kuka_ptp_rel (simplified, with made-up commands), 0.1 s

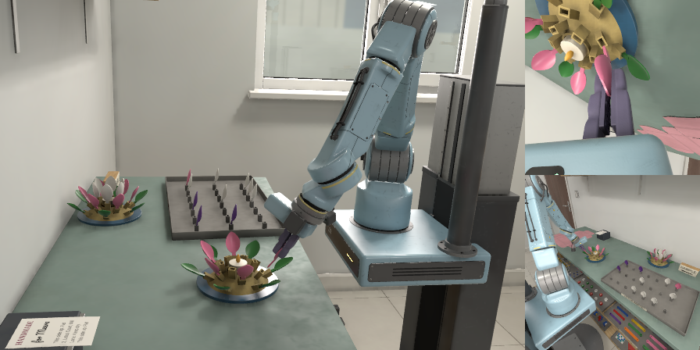R joints -72 32 -23 122 -45 28 29, 390 313 96, 44 -16 -88, -67 59 -44, 3. Torso joints 473. Base. Camera 580 1236 508, -15 -95 -27, -99 14 4

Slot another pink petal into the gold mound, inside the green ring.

PTP_REL {A1 0.33, A2 0.82, A3 -0.24, A4 -0.05, A5 -0.03, A6 -1.07, A7 0.46}
GRIP(0.0)
